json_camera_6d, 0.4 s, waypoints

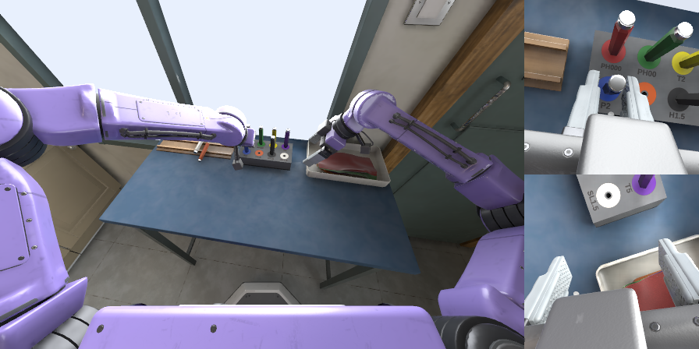R 163 -80 580, -44 35 83, 32 -80 51, 93. L -60 -114 626, 10 0 99, 99 13 -10, 26. Base. Head 0 52. Camera 517, 0 -62 -79
{"right": {"position": [0.163, -0.080, 0.580], "rotation": [-0.841, -0.486, -0.237, 0.318, -0.800, 0.509], "gripper": 0.093}, "left": {"position": [-0.060, -0.114, 0.626], "rotation": [0.132, -0.991, -0.010, 0.986, 0.132, -0.100], "gripper": 0.026}, "base": [0.000, 0.000, 0.000], "head": [0.000, 0.908]}

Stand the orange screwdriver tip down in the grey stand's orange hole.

{"right": {"position": [0.164, -0.080, 0.579], "rotation": [-0.841, -0.486, -0.237, 0.318, -0.800, 0.509], "gripper": 0.093}, "left": {"position": [-0.074, -0.093, 0.565], "rotation": [0.272, -0.961, -0.040, 0.957, 0.275, -0.098], "gripper": 0.026}, "base": [0.000, 0.000, 0.000], "head": [-0.003, 0.910]}
